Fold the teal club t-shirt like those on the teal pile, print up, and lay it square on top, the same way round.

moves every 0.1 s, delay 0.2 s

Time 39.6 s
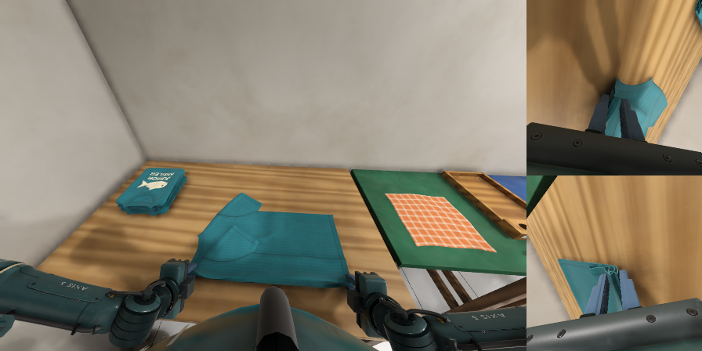C539 R559632303504576565495566425018e624558263 L446633309505575565505434575019e376558278 E503539

R509499496495500501500 L490499496495500500503
R510498495494500501500 L489499496494500501500
R511497496494500500503 L489497498494500501500
R512496497492500500500 L488496499492500500500
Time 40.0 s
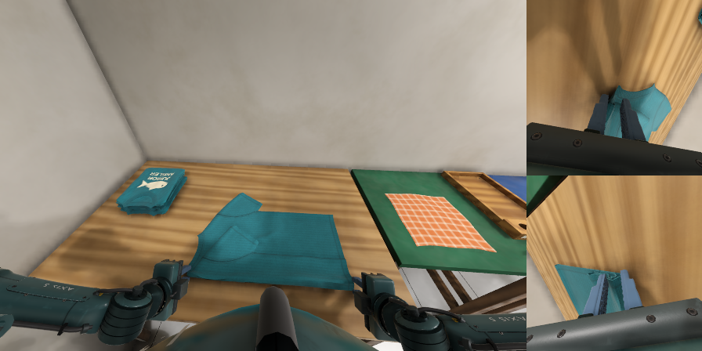C539 R562632300504579561495562421021e627555259 L443633308504579562505438578020e373555273 E503539

R513494498490500501504 L487494500490500500506
R513489499488500501500 L486489502487500501500
R512485502486500501503 L488484504486500501503
R509483506486500501500 L492482507487500501500
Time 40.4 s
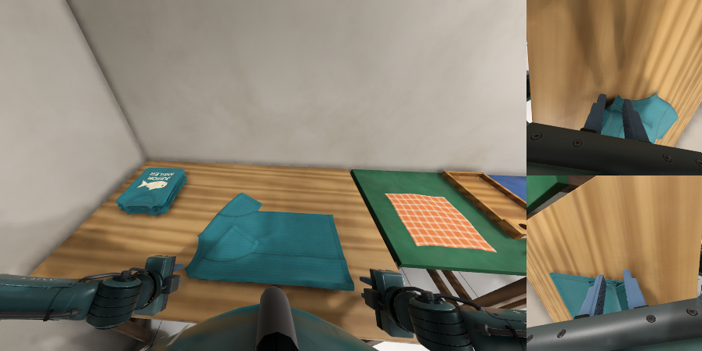C539 R568630299504586551494551414028e630549252 L437631307504586551506449586028e369549268 E503539

R505483509488500501500 L497483509488499501500
R503484513490500501500 L500483513489499501500
R502484518492500501503 L502484517492500500503
R502485522493501500500 L503485521493500500500
